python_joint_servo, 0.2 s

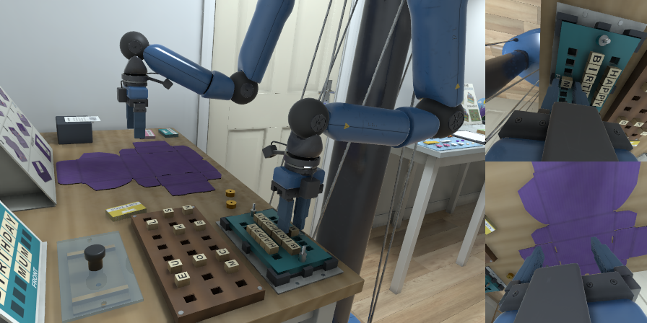R joints 10 9 104 0 -113 -10, 475 -283 111, 0 0 -100, 0 -100 0, 94. L joints -9 -29 124 0 -95 100, 256 189 25, 0 0 -100, 100 2 0, 29. Torso joints 790. Base. Camera 663 676 369, -47 -82 -33, -88 46 9
right.servo_j([0.169, 0.161, 1.820, 0.001, -1.979, -0.169])
right.gripper.move(0.094)
left.servo_j([-0.150, -0.505, 2.159, 0.000, -1.649, 1.739])
left.gripper.move(0.029)
torso.move(0.790)
base.move(0.000, 0.000, 0.000)

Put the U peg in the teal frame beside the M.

right.servo_j([0.169, 0.162, 1.816, 0.000, -1.978, -0.169])
left.servo_j([-0.133, -0.460, 2.207, 0.000, -1.743, 1.722])
